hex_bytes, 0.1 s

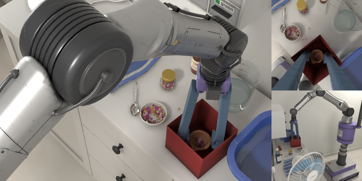R 170 1126 640, -1 100 -1, 100 1 -8, 66. Camera 1191, -1 81 59, 100 1 0

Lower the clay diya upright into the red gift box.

7FB80285E800800800B45
